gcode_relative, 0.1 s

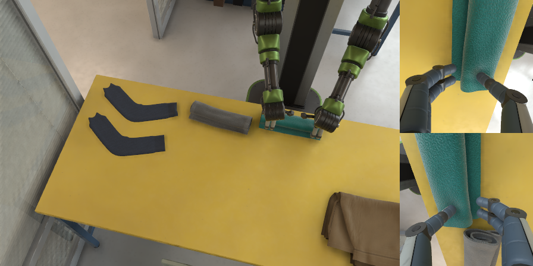R 430 -87 843, -7 0 -100, 100 0 -7, 35, tips 0 -26 145, 12 25 147, -12 25 146. L 431 111 843, -7 0 -100, -100 0 7, 35, tips 0 26 145, 12 -25 146, -12 -25 146. Base. Camera 1324 -147 2328, -45 -14 -88, -23 97 -3

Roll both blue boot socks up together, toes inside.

T1 G91 G1 X0.2 Y0.7 Z0.4 A0.0 B-0.7 C0.0 S34.6
T2 G91 G1 X0.1 Y-0.4 Z0.3 A-0.1 B-0.7 C0.0 S34.5
